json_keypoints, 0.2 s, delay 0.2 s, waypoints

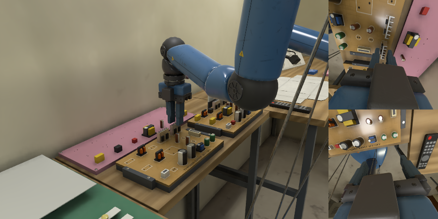R 231 -250 94, 0 0 -100, 0 -100 0, 94. L 412 68 56, 0 0 -100, 100 0 0, 23. Camera -67 723 382, 59 -74 -34, -79 -61 -4
{"right": {"points": [230.6, -250.3, 213.6, 230.6, -193.3, 93.5, 230.6, -307.3, 93.6]}, "left": {"points": [412.6, 68.3, 176.3, 433.4, 68.3, 56.2, 390.9, 68.3, 56.4]}}

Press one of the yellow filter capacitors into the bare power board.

{"right": {"points": [230.2, -250.7, 213.2, 230.1, -193.7, 93.2, 230.1, -307.7, 93.2]}, "left": {"points": [429.4, 125.2, 186.4, 450.8, 125.3, 66.4, 408.3, 125.6, 66.4]}}
